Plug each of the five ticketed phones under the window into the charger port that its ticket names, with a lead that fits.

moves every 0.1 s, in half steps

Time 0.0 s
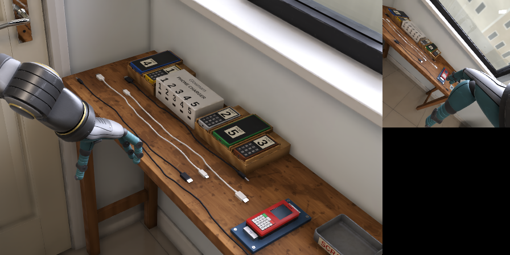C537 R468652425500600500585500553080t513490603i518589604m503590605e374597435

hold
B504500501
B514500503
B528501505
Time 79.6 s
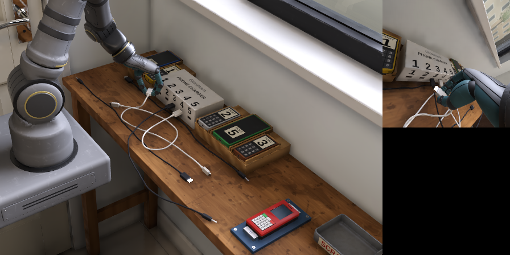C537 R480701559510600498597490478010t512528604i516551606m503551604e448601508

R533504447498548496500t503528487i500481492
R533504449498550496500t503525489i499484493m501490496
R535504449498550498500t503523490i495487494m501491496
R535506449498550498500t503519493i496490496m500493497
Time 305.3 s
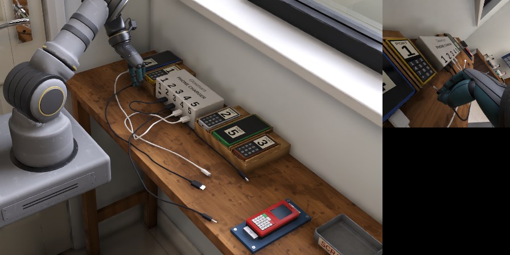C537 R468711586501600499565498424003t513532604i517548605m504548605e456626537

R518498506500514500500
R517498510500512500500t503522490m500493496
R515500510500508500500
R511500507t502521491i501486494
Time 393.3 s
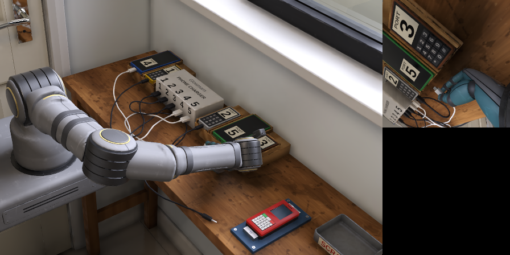C537 R518713516456506589505600495001t513533604i517547605m501546605e468661442

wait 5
R500500502
hold
hold
hold
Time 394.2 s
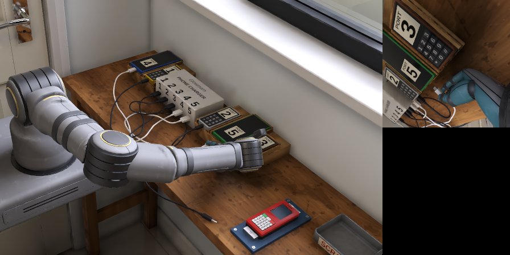C537 R519713517455506589505600496001t513533604i517547605m501546605e468662442

R500500502500498500500
R502500502
R502500502498498498500
R502498502498500496500
R502498502499500494500
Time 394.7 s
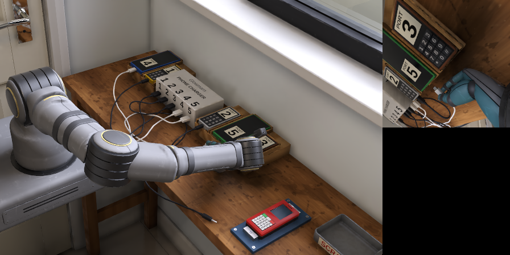C537 R519713517455507589506600495001t513533604i517547605m501546605e468662442

hold
R502500502498498496500
R502500502500498496500
R502500502500498496500
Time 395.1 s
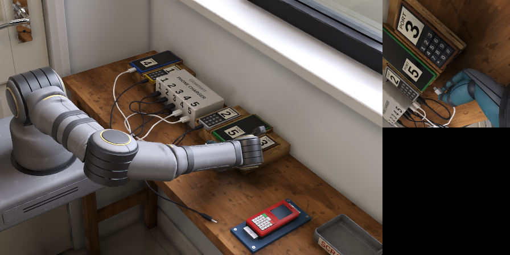C537 R519713517454508589508600495001t513533604i517547605m501546605e468662442

R504500502500500496500
R504500500500500496500
R502500502502500496500
R502500502
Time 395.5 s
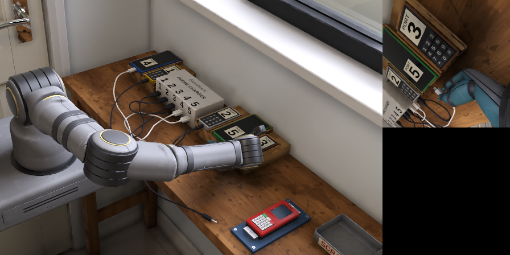C537 R519713517454509589511599496001t513533604i517547605m501546605e468662442

R502500502504500496500
hold
R502500500504500498500
R502500502
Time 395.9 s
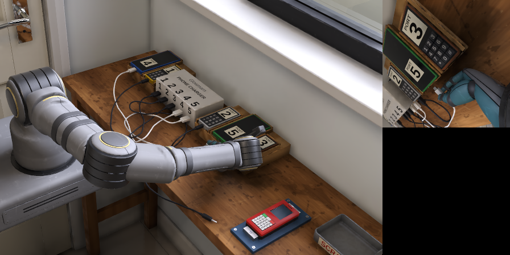C537 R520713517455508589512599498001t513533604i517547605m501546605e467663442

R504500502504500500500
R504500502504498500500
R502500502506498501500
R502500502
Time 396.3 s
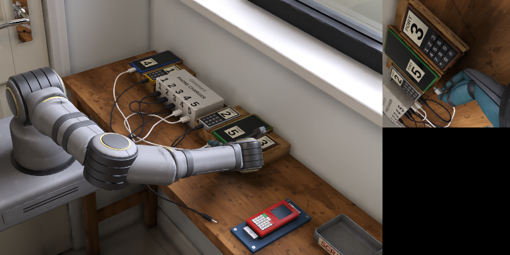C537 R520713517454506589512599500001t513533604i517547605m501546605e468664442

R502500502504500500500
hold
R502500502502500502500
hold
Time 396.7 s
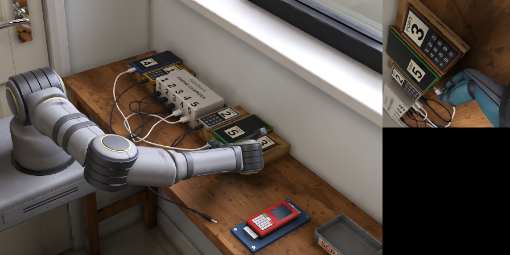C537 R520713518454504589512599502001t513533604i517547605m501546605e468665442

R502500502
R504500502
hold
hold
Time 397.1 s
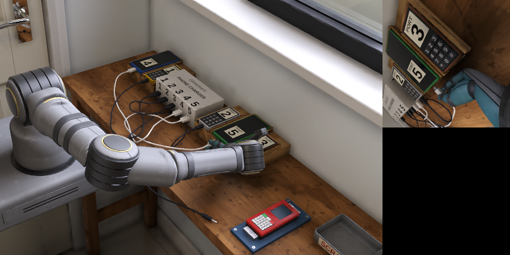C537 R520713518454503589511599502001t513533604i517547605m501546605e468665442

R502500502
R502500502
hold
R502500502
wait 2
R502500500502502496500
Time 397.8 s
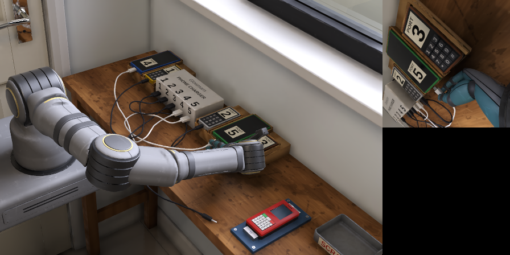C537 R521713518454503589511599502001t513533604i517547605m501545605e469665443

R504498500503502492500
R506498503503502492500
hold
R506500505
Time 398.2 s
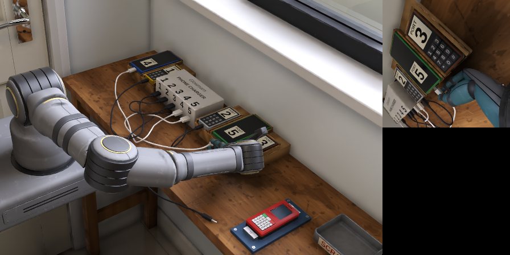C537 R521713518455504589515599503001t513533604i517547605m501545605e468665442

hold
R506500505
R506500505t504531483i499479489m503490495
Rt505535480i499476487m503489494
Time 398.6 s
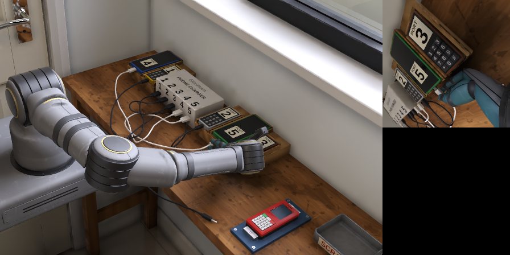C537 R522713518455504589515599503001t512533604i518547605m503546605e468666442

Rt506537476i499474485m502487493
Rt507539475i498474485m501485492
hold
Ri498475485
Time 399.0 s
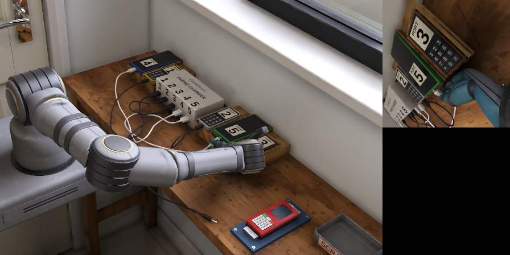C537 R522713519455504589515599503001t510533604i518545605m504548606e468666443

hold
Rt507533481i498479488m500486492
R500500500t507529485i498481491m500487494
R498500498t507531483i498480490m501487493
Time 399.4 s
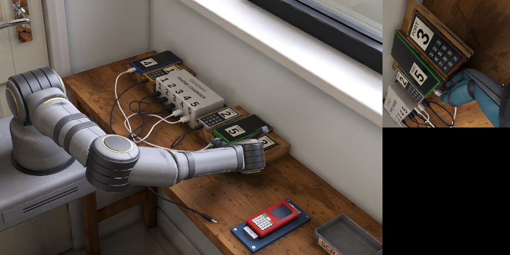C537 R522713519455504589515599503001t510533604i518546605m501548606e468665443

R496500498t508535479i498477487m503485492
R494500497t508538476i497474485m503484491
R494500497t506533482i498478488m502486493
R494500495t506530485i498480490m500487494
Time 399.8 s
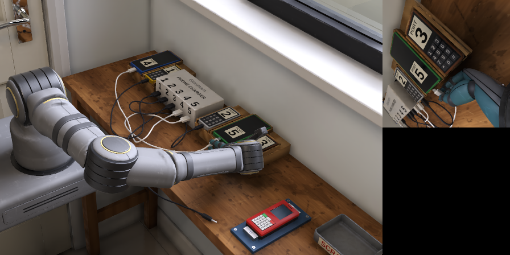C537 R521713518455504589515599503001t511533604i518546605m503547606e468665442

hold
hold
hold
hold
